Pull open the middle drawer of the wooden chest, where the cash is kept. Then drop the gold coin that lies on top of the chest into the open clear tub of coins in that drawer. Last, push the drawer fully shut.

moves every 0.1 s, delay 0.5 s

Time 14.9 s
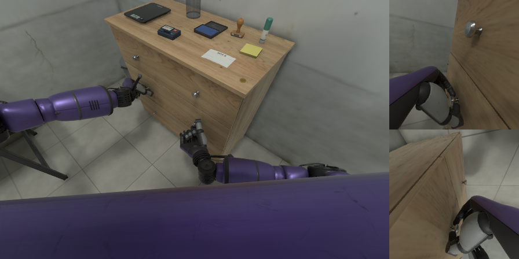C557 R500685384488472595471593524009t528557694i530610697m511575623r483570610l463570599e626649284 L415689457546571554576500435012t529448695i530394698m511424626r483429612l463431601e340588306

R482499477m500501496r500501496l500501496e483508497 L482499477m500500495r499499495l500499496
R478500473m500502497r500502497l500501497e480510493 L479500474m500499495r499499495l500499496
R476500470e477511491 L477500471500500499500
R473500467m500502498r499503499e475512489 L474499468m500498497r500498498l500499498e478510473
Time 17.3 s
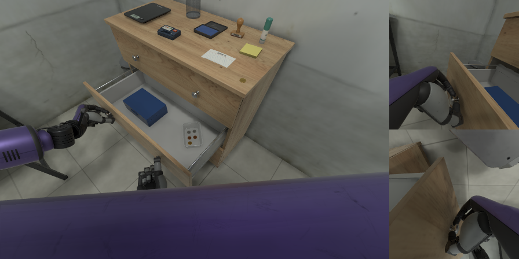C557 R449685326489471595473593525010t530557695i531609697m511579609r482575598l461573589e577665258 L365688399546571554576500435012t530445695i530393699m511421610r482425598l461427589e297577251

hold
R499500497 L499499498
R499500498 L501498499t500488497i503516493
Lt500496499i501505498
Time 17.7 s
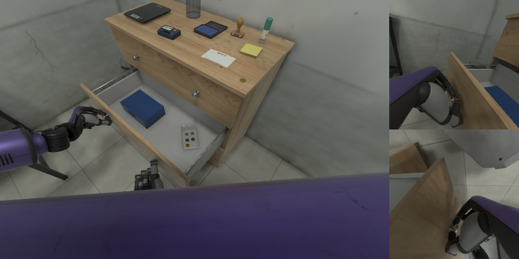C557 R447685323489471595473593525010t530557695i531609697m511579609r482575598l461573589e574666256 L362688395546571553575500434012t530445695i530394699m511421610r482425598l461427589e295576247

R500500498 Lt500501500i500499500l500500501
Lt500502500i499498500l500500501
Lt500503500i499497500l501500500
Lt500504500i500497500l501500500
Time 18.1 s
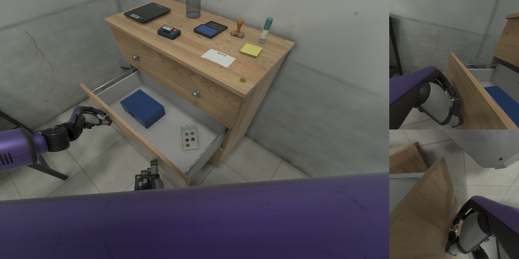C557 R447685323488471595472593525010t530557695i531609697m511579609r482575598l461573589e574666256 L362688395546571553575500434012t530446695i530394698m511421610r482425598l461427589e295576247

Lt500507500i499491499m500502509r501504505l502503506
Lt500504500i499490499m500501510r500504511l501501506
Lm500501510r500502508l501502506
Li500499500m500500510r500501504l502504506
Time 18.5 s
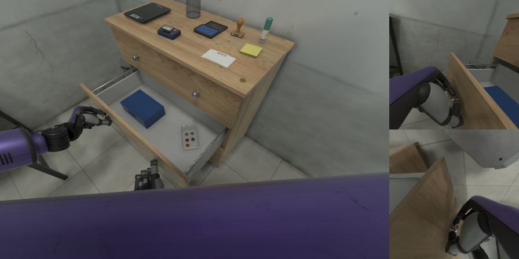C557 R447685323488471595472593525010t529557695i530609697m511579609r482575598l461573589e574666256 L363688395546571553576500435015t529448695i530391699m511421610r482425598l460427589e295575247

Li500502500m500501509r500500504l502504506
Lt499500501i500503500m500501507l501501507
Lr500500504
Lr500500504l500500503
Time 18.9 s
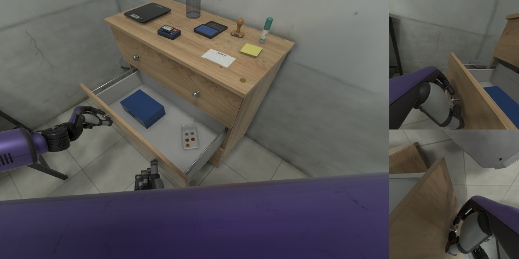C557 R447685323488471595472593525010t529557695i530609697m511579609r482575598l461573589e574666256 L363688395546571553576500435025t529453695i529381698m511423619r483429606l462428595e295576247

L499498498t500499500r500500504
L494493492r500500503l501500501
L489486485
L490473481499501501500
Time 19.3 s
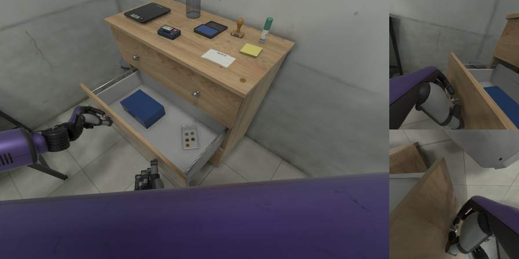C557 R447685323488471595472593525010t529557695i530609697m511579609r482575598l461573589e574666256 L363688395546571553576500435024t529453696i529383698m511424629r483429611l463432602e295576247

L496462481497502502500t501496500i501504500
L506453485495503503500t501496499i501502499l500500499
L514450488494504503500t501491498i501508498m500500496r500500496l500499496
L519449491493505503500t500499500i500502500m500500501r500501500l500500499e497478502
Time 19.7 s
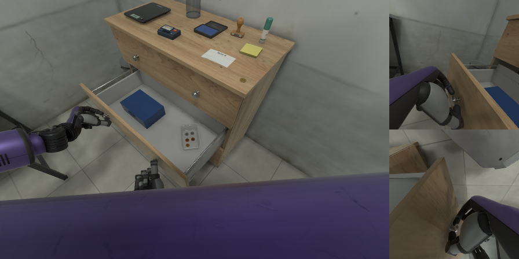C557 R447685323488471595472593525010t529557695i530609697m511579609r482575598l461573589e574666256 L361686393546571554576500435023t528453696i529383698m511424629r483429615l463432604e294575246

L521448492493505503500t500495499i500506499m500500498r500500497l501500498
L522447493493505504500t500504501i500499501m500500503r500500503l501501502
L523447492493505504500t500502501r500500502
L524449494494505503500t500503501l500500502
